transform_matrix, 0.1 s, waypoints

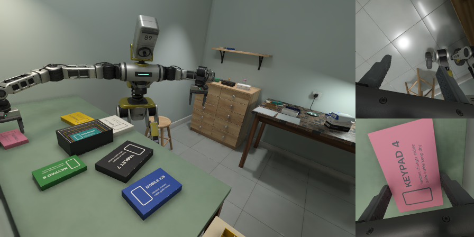R 334 -693 26, 0 0 -100, 53 -85 0, 84. L 370 300 161, 0 0 -100, -34 -94 0, 79. Base. Camera 1289 -275 526, -82 40 -41, 39 91 11
right matrix: 0.849 0.529 0.003 0.334 0.529 -0.849 0.003 -0.693 0.004 -0.001 -1.000 0.026; gripper: 0.084
left matrix: 0.939 -0.343 0.000 0.370 -0.343 -0.939 0.000 0.300 0.000 0.000 -1.000 0.161; gripper: 0.079
base: 0.000 0.000 0.000

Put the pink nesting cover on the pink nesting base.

right matrix: 0.853 0.522 0.004 0.335 0.522 -0.853 0.005 -0.691 0.006 -0.002 -1.000 0.084; gripper: 0.081
left matrix: 0.939 -0.343 -0.004 0.371 -0.343 -0.939 0.000 0.300 -0.004 0.001 -1.000 0.162
